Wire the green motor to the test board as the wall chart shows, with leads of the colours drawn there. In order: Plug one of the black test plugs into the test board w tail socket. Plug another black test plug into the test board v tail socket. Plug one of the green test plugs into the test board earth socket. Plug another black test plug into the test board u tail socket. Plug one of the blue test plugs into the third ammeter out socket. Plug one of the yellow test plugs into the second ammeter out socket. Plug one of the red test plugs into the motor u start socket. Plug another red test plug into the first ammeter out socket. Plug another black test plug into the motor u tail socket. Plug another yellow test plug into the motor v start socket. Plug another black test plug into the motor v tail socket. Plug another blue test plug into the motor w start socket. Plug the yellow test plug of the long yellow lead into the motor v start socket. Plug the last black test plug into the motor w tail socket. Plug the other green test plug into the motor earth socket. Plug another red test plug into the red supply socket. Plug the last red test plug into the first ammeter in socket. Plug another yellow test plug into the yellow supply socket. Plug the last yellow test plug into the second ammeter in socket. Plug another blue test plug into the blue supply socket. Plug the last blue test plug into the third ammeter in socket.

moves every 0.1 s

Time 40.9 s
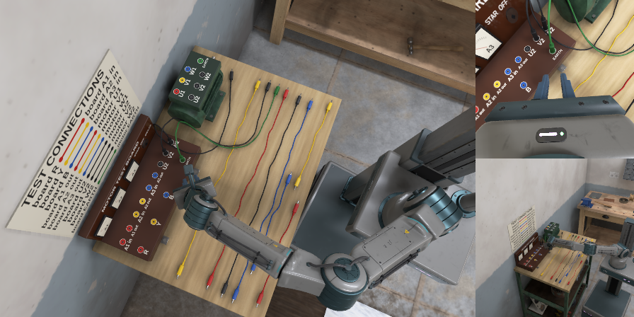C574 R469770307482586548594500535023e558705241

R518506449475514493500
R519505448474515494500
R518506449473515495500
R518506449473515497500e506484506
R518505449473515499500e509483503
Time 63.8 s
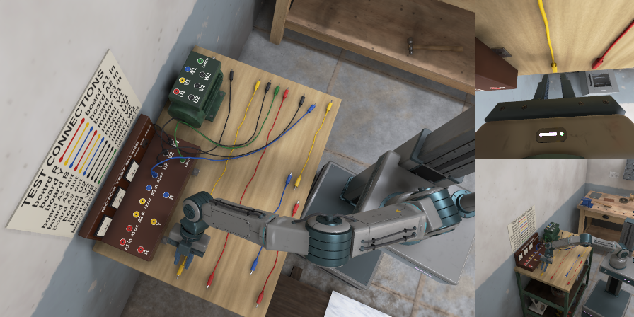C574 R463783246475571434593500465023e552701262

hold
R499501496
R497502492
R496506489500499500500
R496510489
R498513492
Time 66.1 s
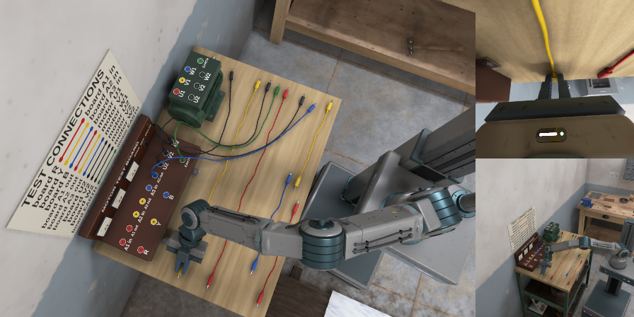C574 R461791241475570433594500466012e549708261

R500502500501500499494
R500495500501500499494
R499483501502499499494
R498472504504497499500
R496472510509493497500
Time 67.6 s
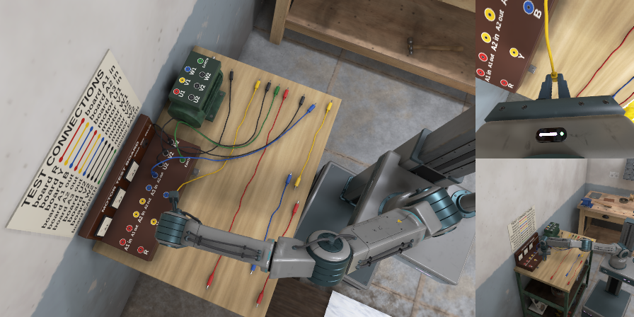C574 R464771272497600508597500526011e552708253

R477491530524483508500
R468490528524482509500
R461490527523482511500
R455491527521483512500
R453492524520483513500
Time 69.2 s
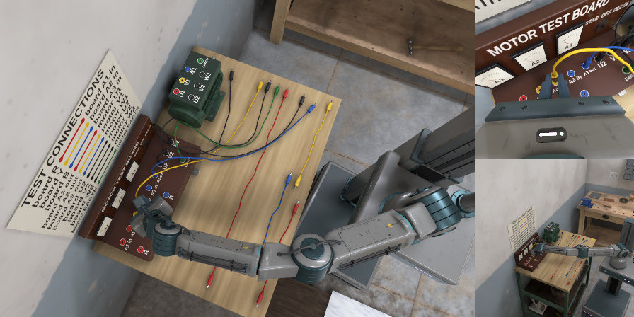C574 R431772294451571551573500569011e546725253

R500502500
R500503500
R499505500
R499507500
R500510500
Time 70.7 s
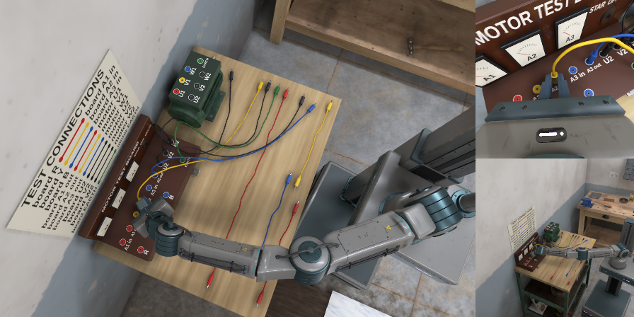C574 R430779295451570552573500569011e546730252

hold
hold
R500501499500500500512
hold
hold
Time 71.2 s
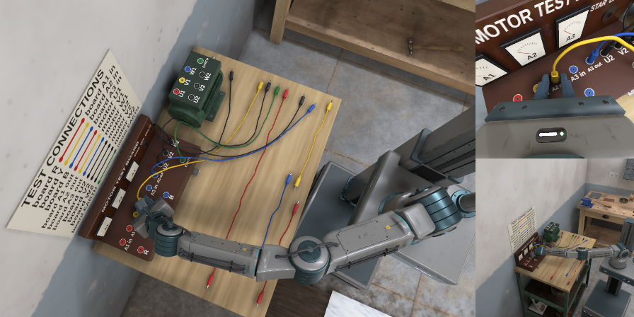C574 R430779294451570552573500569023e546730252

hold
hold
hold
R502495498
R505490496
R510483493500499499500
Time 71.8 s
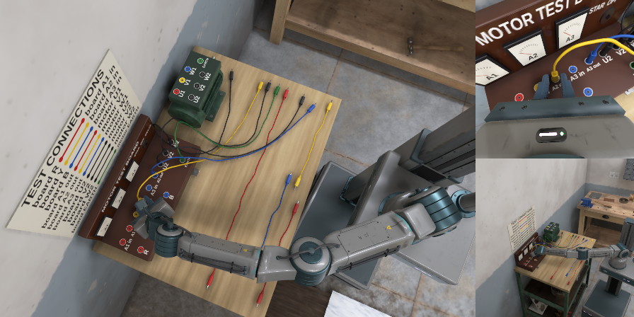C574 R431777294451570552573500569023e547728250

R515479493499498499500
R525479499497495497500
R536484509494491494500
R547493521492486490500
R555501529491482487500
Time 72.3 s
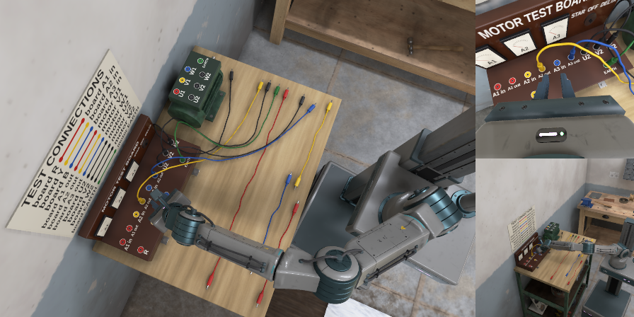C574 R447769296451578538562500579023e557703246

R558506533491479484500
R558506535491478483500e518448557
R555505537492478482500
R553504538493477481500
R551504541495476480500
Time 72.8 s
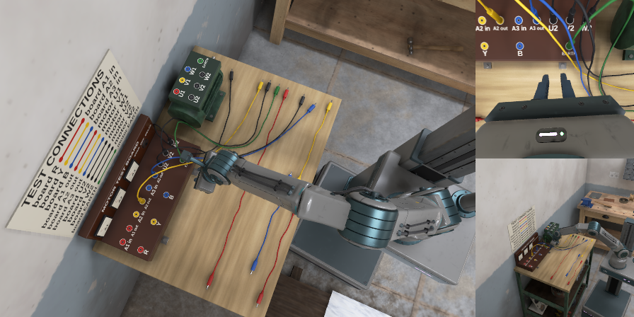C574 R476770314467594508523500597023e566677274

R549505543497476479500
R548504543498477479500
R548504544500477479500
R547503545502477480500
R547503544504476480500e494508514
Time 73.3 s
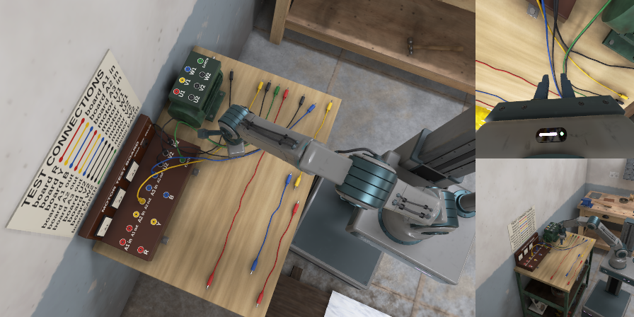C574 R502772337501600500478500598023e566677291

R547503544506476481500
R547503543508477481500
R546502544510477482500
R543502545511476483500
R540502547512476484500
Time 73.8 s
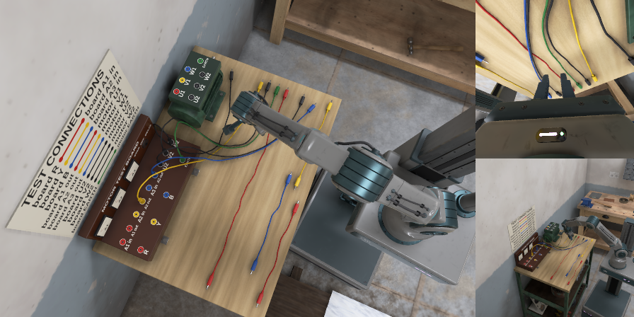C574 R526774361528594522437500578023e565678294

R537502548514477485500
R533501549515477487500
R529502548516477489500
R523506542515480491500
R517511533512484493500
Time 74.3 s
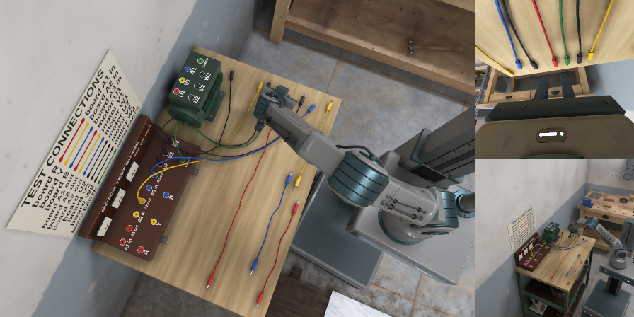C574 R542776386529577557411500546023e563680292

R510514522508489496500
R505514512505494499500
R502511505
R501506502
hold
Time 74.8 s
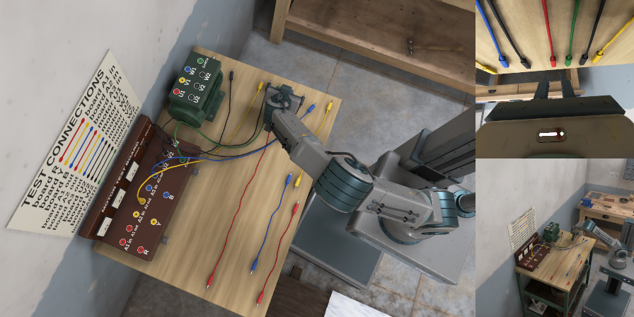C574 R545783392525571566407500536023e558686291

R500500500
hold
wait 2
R501504502
R502509503500499500500
R502514503
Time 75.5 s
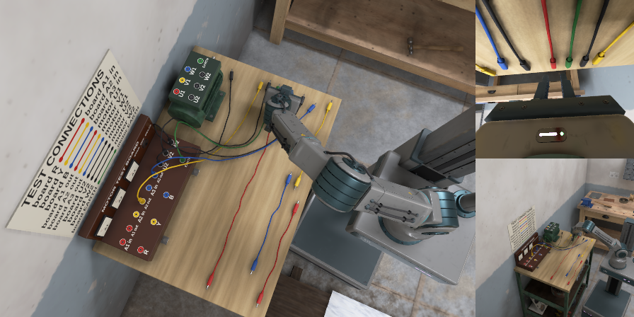C574 R545785393525571566406500535023e557688291

R502516502
R500513501
R500508500
hold
hold
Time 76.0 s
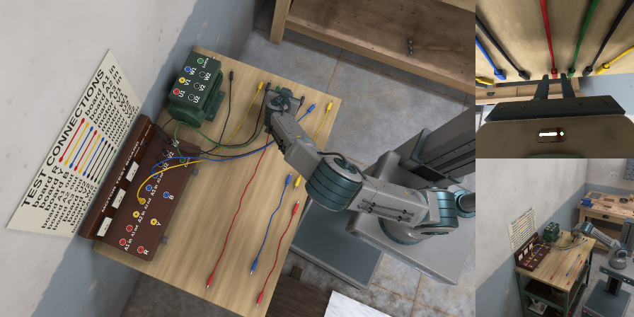C574 R546791393525571566406500535023e554692292

R500500500500499500487
hold
hold
R500500500
R500501500
R500505500
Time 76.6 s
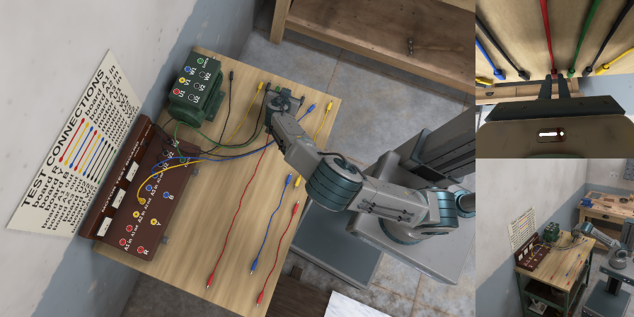C574 R546791393524571566406500535012e554692292

R500510500
hold
R500505500
R500503500
hold
R500502500500500500494
R500497500500500500494
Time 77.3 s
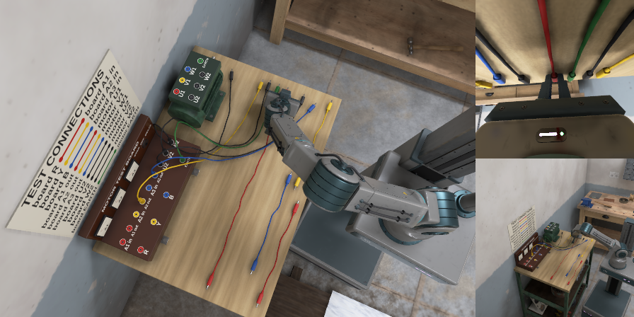C574 R546793393524570567406500535012e553694292

R500490500499501500494e504493498
R497477499498502501500e511483501
R492468498496503501500
R482463498491506503500
R471462496486509506500
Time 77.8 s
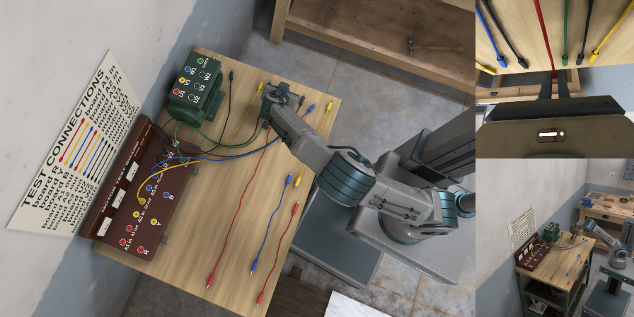C574 R541780392526576560408500539011e561684295

R461463494482513510500
R454465492479515513500
R450468491478515514500
R450472490479516516500
R451475488480516517500
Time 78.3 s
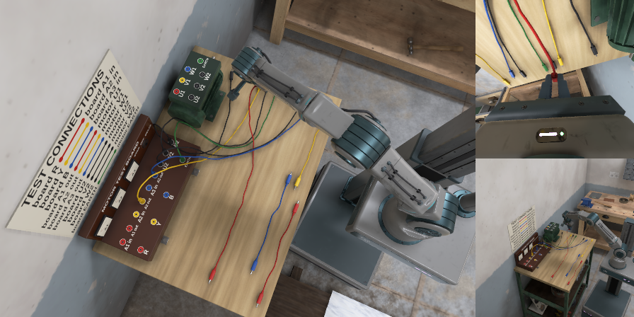C574 R518760388517596522422500562011e567682314

R453476487481516518500
R457476484482516520500
R460477482483516521500
R460476481484516522500
R458478482485516523500
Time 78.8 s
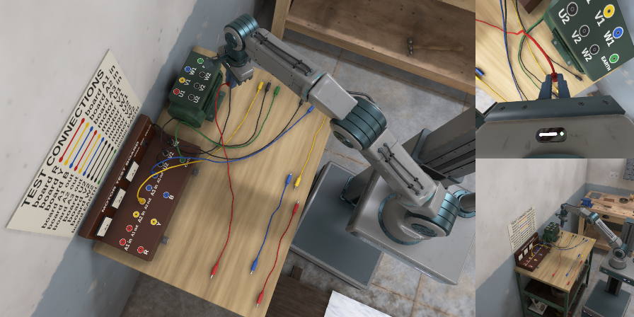C574 R497747380488599492441499581011e569687326

R454480486487516523500
R450482491488516523500
R445487497490516523500
R443492502492515522500
R449500504495511518500
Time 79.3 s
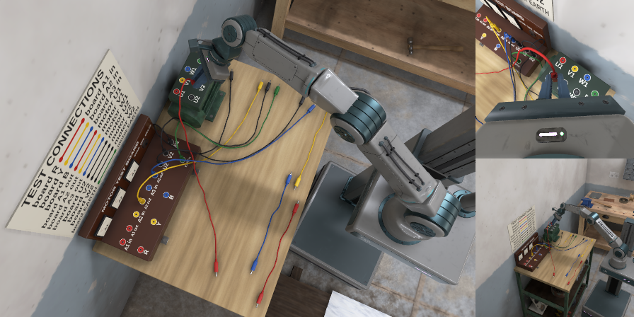C574 R468737374442579481468500595011e569690330

R460508506497508513500
R475515505498506508500
R488518503499504505500
R496514501
R500508501
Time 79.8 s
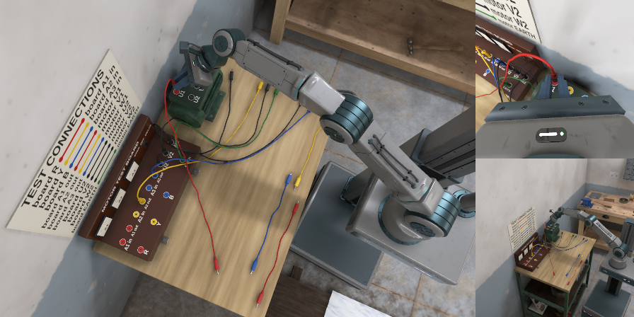C574 R456743376430570484477500597011e566697332

R501505500
hold
hold
hold
hold
R499500499
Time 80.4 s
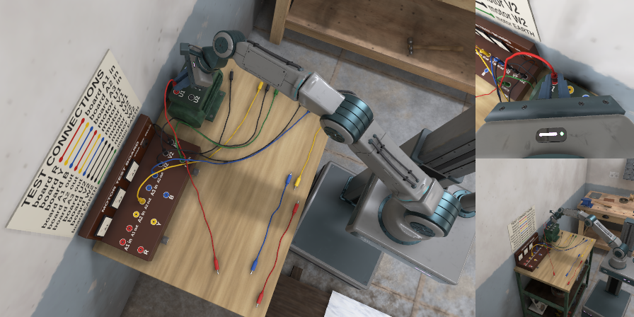C574 R456744376430570484477500597011e566697332

hold
R500502499
R500503498
R500506498
R500510499
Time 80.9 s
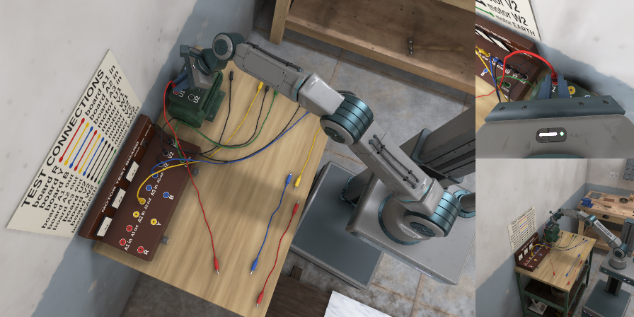C574 R456745375430569484477499597011e566696331

R501515500
R500517500
R500516500
R500518500e494506499
hold
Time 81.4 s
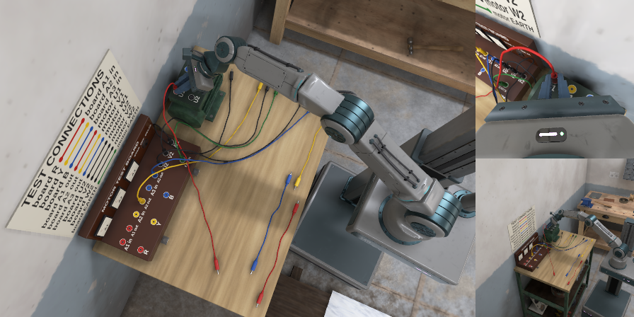C574 R456748375428568484477499597011e566696332

R500513500
R500508500
R500503500
R500501500
hold
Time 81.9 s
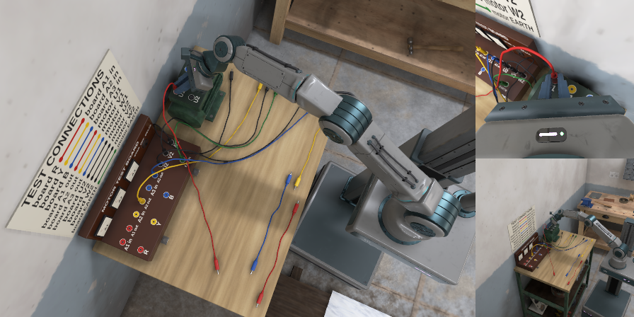C574 R456748375430569484477500597011e565697331

hold
R500501500500500499512
hold
hold
R500500499
hold
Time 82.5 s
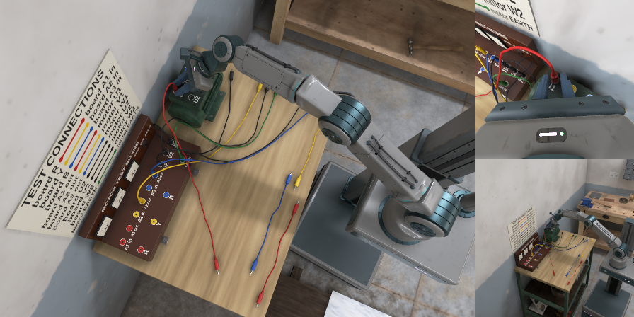C574 R456749375430570484477500597023e565697331

hold
hold
R503495501
R506491501
R511484501
R515480499500501498500
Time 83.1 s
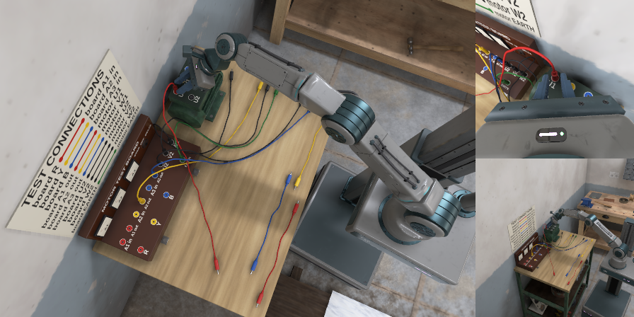C574 R458745375430570484477500597023e567694331

R517480490501505495500
R516485477501510491500
R514492461501514486500
R513499451501518482500
R512504445501520480500
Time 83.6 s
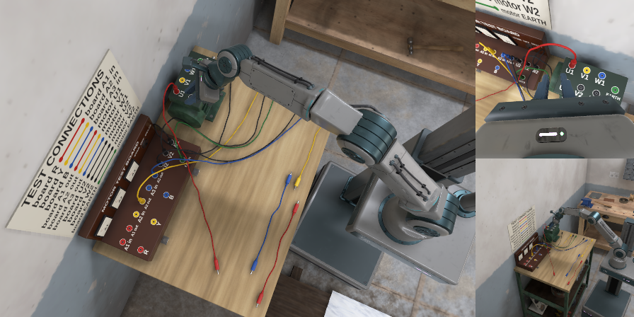C574 R466740360444583497497501600023e570678311

R512507442499521479500
R511511442497521479500
R511514441496521479500
R511516440494521480500
R510518440492522480500
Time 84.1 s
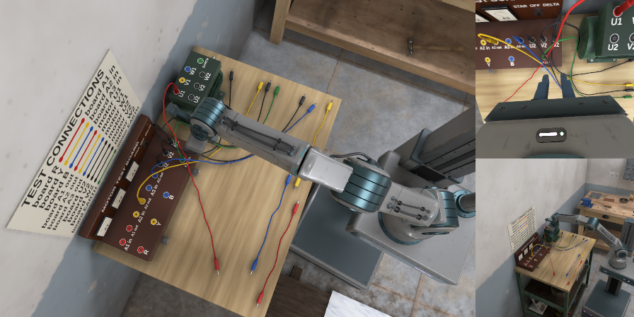C574 R473746329480598507536501593023e563679287

R510519441490522481500
R510519440489521482500
R511518439487521483500
R511519440485521484500
R510520441484521485500
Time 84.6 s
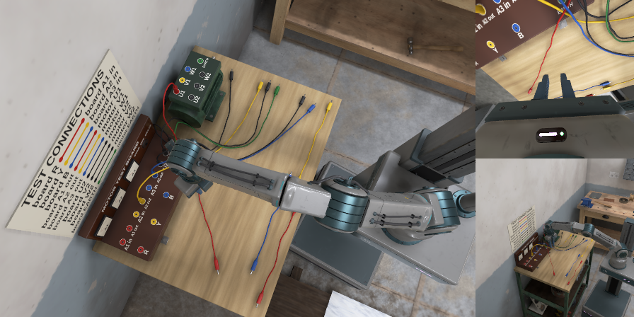C574 R480755298513598487569501572023e556689279

R510520441483521486500
R510522441482521487500
R510525442481521489500e498505490
R509527443481521491500
R509528446482520493500
